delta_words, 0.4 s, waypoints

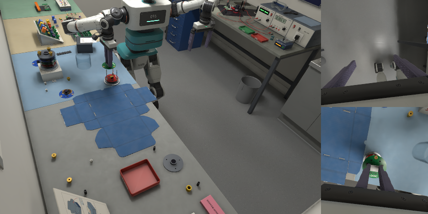R -228 808 1228, 0 100 0, -58 0 81, 27. L 330 713 1374, 0 100 0, -86 0 -51, 128. Base. Camera 948, 8 68 73, 99 -11 0

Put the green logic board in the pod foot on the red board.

R right 14 down 16 away 1 tipaway 0 close 26 L right 0
